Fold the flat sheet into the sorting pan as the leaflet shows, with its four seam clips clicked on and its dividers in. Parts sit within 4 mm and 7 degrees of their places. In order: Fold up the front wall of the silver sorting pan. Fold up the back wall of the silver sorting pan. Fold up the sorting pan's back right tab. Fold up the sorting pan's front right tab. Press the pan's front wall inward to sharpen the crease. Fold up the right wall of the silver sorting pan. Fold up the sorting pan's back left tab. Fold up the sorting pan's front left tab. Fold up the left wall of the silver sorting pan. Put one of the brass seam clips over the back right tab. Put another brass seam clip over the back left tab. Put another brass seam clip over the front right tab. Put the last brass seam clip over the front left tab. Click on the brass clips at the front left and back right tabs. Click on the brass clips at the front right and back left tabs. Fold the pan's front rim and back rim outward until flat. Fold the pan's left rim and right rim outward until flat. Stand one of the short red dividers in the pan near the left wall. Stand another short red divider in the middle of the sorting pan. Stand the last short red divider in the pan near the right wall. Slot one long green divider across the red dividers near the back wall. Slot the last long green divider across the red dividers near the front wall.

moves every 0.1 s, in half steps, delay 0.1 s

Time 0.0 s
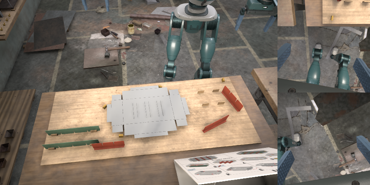C552 R440639498500600500401500511110e514570508 L620628436500600500401500512110e679587481

hold
B501499500
B502497501
B504494502
B507490503
B510487504
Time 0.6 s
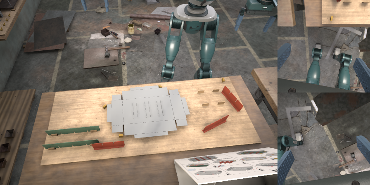C552 R439639496500600500401500511110e512570506 L619628435500600500401500512110e676587480

B511484505
B513481506
B515478507
B517475507
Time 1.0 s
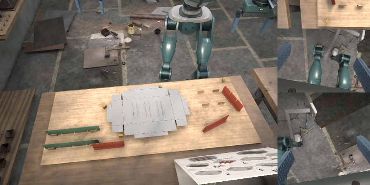C552 R432639489500600500400500509110e504569500 L613628431500600500401500510110e669587477

B519473508
B521471509
B522469510
B523468510
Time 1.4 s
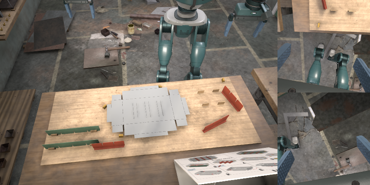C552 R420639478500600500400500507110e492570490 L603628424500600500400500508110e658587472

B524466511
B525464511
B526463511
B527463511
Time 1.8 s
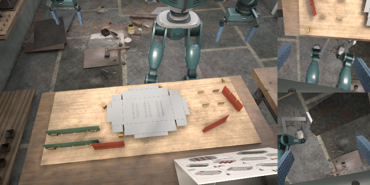C552 R409639465500600500400500504110e481570480 L593628417500600500400500505110e647587466

B528462512
B528462512
B527462512
B527462512
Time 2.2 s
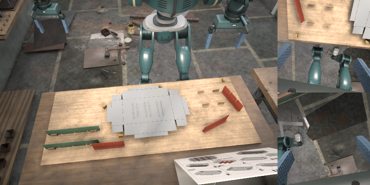C552 R392639446500600500400500500110e463570462 L578628405500600500400500501110e629587456

B527462512
B526463511
B525465511
B524466511
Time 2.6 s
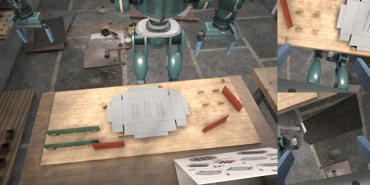C552 R379639429500600500400500496110e449570448 L566628394500600500400500497110e616587448

B523468510
B521470509
B520471509
B519473508
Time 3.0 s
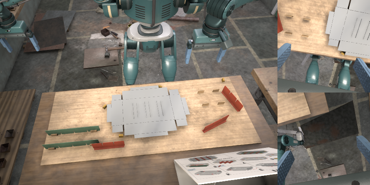C552 R368639414500600500400500493110e438570436 L556628385500600500400500494110e604587440

B517476507
B515479506
B513482506
B511485505
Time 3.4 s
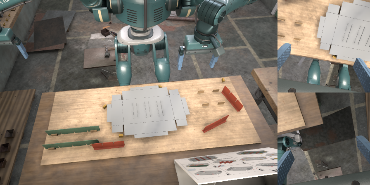C552 R361639404500600500400500491110e431570429 L550628379500600500400500492110e598587436

B509488504
B506490503
B504494502
B502497501
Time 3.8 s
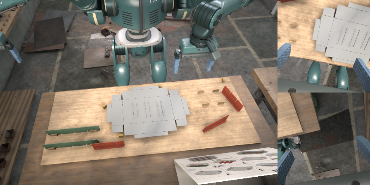C552 R357639397500600500401500490110e427570423 L546628375500600500400500491110e593587432

hold
hold
hold
hold
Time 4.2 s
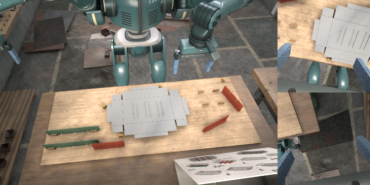C552 R357639397500600500401500490110e427570423 L546628375500600500400500491110e593587432

R526510503500500494460 L484520499500502506460
R556522509501500488460 L464542498497502514460
R580532510503500484460 L450562498497504518460
R592536512503500482460e544490504 L442572499497506522460
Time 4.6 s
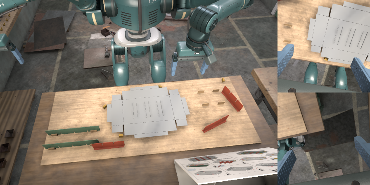C552 R365642398506600500401506490094e432569422 L540634375493600498401493492091e594591430

R596538512503500480461e542488508 L438576499495506524460
R597538515503500480500e540490508 L438574499495504524460
R597538515503500480500 L436574497495504524460
R596538512501500478500 L436574497495506524460
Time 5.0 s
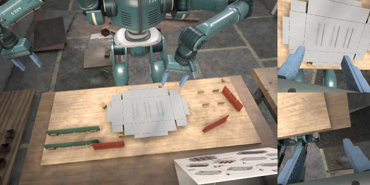C552 R384650401518598502402519490062e439567424 L529649374479598497402478496060e595599428

R595536514501500478500 L436574499495506524460
R597536515503500480500e530496507 L436574499497506524460e493548486
R598536513503500480500e526496507 L438574499497506524467
R596536512503500478500e522500503 L438574497495504524500
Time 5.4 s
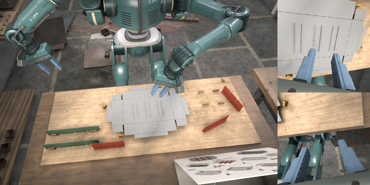C552 R408659404535594503407535491050e449566425 L513667374459591495409459502019e593613423

R595538514503500478500e522504501 L438574499495504524500
R595538514501500480500e520504501 L442568499495506524500
R596536512501500480500e518506499 L452556498495504520500
R596534512503500480500e514508495 L466540498497502514500
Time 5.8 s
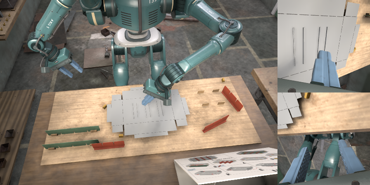C552 R430667407549587505414549491050e453567425 L499683374444582495417444507000e589626421

R593536514503500480500 L482520499
R593536514501500480500e519520487 L494506500
R596534512501500478500e557546479
R592532512501500480500e591570478
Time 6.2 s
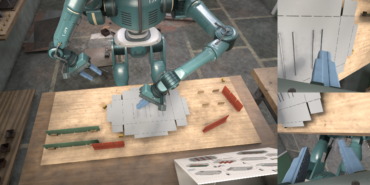C552 R448674409560580506421561492050e457570423 L496687373440580494420441508000e588628420

R560522507501500488500e569556489
R522508503500500494500e526524495
hold
hold
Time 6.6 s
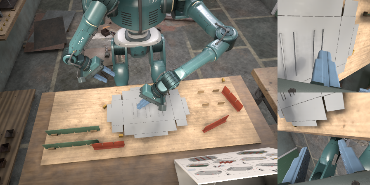C552 R461679411568573507427568493050e470580420 L496687374440580494420441508000e588628420

hold
hold
hold
R498500500500496500500
R494498502498490500500
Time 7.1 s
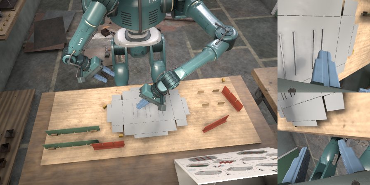C552 R461679411568573507427568493050e470580420 L496687374440580494420441507000e588628420

R488496503494482500500
R482494507494472500500
R473492511492462500500
R463488514492454500500e498508494
